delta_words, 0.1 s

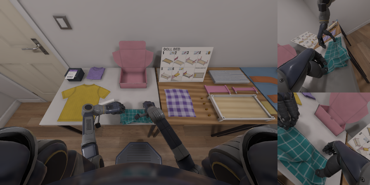R 56 690 294, -1 100 3, -20 -3 98, 68, tips 16 3 124, 21 86 125, 4 86 125, -13 86 122, -28 88 109. L -127 688 282, 39 91 14, -86 42 -30, 5, tips 15 -37 124, 21 -57 125, 4 -57 125, -12 -57 122, -28 -59 110. Base. Head 0 56. Camera 1486, 0 83 56, 100 0 0

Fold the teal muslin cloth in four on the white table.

R right 1 down 2 near 4 tipaway 0 open 10t499493500i500505500m500505500r500505500l501502500 L down 3 tipaway 0 close 5t501492498i500506498m500502499r500505500l500506500 B500500500
